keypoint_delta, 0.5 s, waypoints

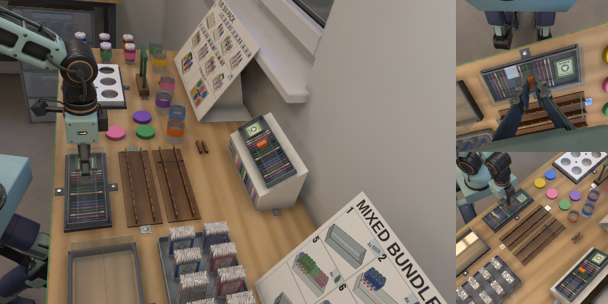R -217 642 646, 0 100 0, -29 0 96, 13. Camera 701, 11 63 77, 98 -18 0

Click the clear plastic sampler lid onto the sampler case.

R500515499497501513504501488
